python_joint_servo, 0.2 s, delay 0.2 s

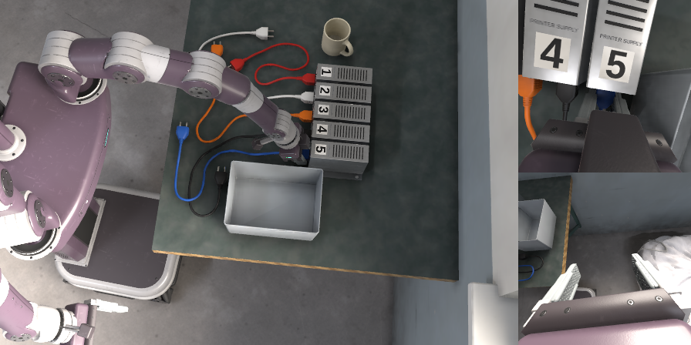R joints 67 -7 43 128 90 41 17, 296 -366 306, 68 7 -73, 17 -98 7, 94. L joints 3 74 15 60 -4 11 6, 621 216 45, 35 3 -94, 9 -100 0, 29. Torso joints 884. Base. Camera 608 -397 1675, -6 31 -95, 98 19 0
right.servo_j([1.165, -0.115, 0.752, 2.237, 1.577, 0.709, 0.299])
right.gripper.move(0.094)
left.servo_j([0.045, 1.294, 0.261, 1.039, -0.063, 0.190, 0.106])
left.gripper.move(0.029)
torso.move(0.884)
base.move(0.000, 0.000, 0.000)

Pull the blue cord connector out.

right.servo_j([1.180, -0.117, 0.751, 2.241, 1.566, 0.715, 0.296])
left.servo_j([0.042, 1.239, 0.306, 1.102, -0.121, 0.137, 0.166])
left.gripper.move(0.019)
